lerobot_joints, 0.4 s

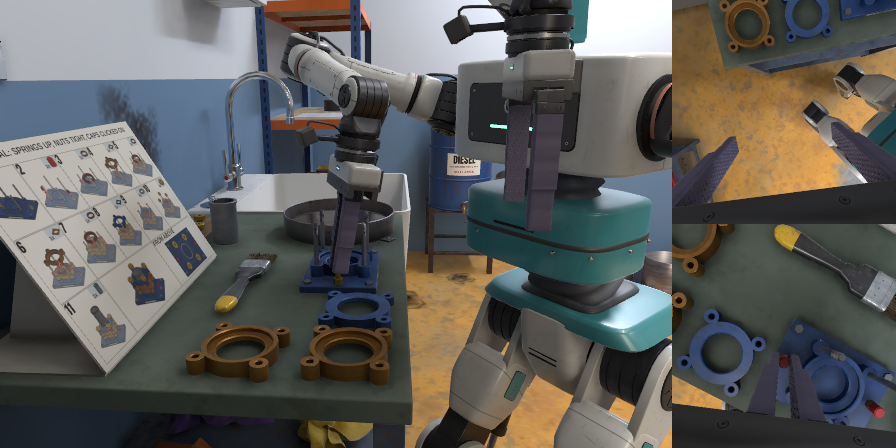R joints 114 32 -109 120 -85 78 102, 401 -118 47, 16 -5 -99, -30 -95 0, 14. L joints 121 46 -87 122 122 -99 39, 320 164 187, 0 0 -100, -64 -77 -1, 128. Torso joints 304. Base. Camera 808 548 331, -50 -82 -27, -85 52 -2
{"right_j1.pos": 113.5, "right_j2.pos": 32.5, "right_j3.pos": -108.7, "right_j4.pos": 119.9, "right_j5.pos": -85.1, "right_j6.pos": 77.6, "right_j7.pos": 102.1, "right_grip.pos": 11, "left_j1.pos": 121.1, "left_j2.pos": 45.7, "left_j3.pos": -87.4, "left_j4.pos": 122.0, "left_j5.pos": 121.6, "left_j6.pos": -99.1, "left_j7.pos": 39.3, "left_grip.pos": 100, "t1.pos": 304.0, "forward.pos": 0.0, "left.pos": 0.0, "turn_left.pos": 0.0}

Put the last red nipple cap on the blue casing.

{"right_j1.pos": 112.1, "right_j2.pos": 32.2, "right_j3.pos": -109.7, "right_j4.pos": 120.1, "right_j5.pos": -87.1, "right_j6.pos": 76.6, "right_j7.pos": 102.8, "right_grip.pos": 0, "left_j1.pos": 121.0, "left_j2.pos": 45.6, "left_j3.pos": -87.5, "left_j4.pos": 121.8, "left_j5.pos": 121.5, "left_j6.pos": -99.1, "left_j7.pos": 39.2, "left_grip.pos": 100, "t1.pos": 304.0, "forward.pos": 0.0, "left.pos": -0.1, "turn_left.pos": 0.0}
